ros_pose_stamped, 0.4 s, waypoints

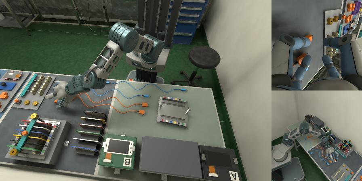R 616 -325 50, 12 -77 -62, -63 -54 55, 47, tips 0 -34 158, 33 0 158, 0 33 157, -34 0 158. Base. Camera 822 217 689, -51 -18 -84, -34 94 0
pose: {position: {x: 0.6159, y: -0.3252, z: 0.0498}, orientation: {x: 0.856, y: -0.280, z: 0.197, w: 0.387}}
gripper: {position: 0.0475}
thumb: {thumb_x: 0.0000, thumb_y: -0.0335, thumb_z: 0.1576}
index: {index_x: 0.0333, index_y: 0.0000, index_z: 0.1577}
middle: {middle_x: 0.0000, middle_y: 0.0330, middle_z: 0.1570}
ring: {ring_x: -0.0336, ring_y: 0.0000, ring_z: 0.1576}
base: {forward: 0.0000, left: 0.0000, turn_left: 0.000}

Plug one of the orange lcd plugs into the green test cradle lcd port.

pose: {position: {x: 0.6335, y: -0.3313, z: 0.0344}, orientation: {x: 0.849, y: -0.295, z: 0.191, w: 0.394}}
gripper: {position: 0.0478}
thumb: {thumb_x: 0.0000, thumb_y: -0.0336, thumb_z: 0.1578}
middle: {middle_x: 0.0000, middle_y: 0.0328, middle_z: 0.1570}
ring: {ring_x: -0.0335, ring_y: 0.0000, ring_z: 0.1576}
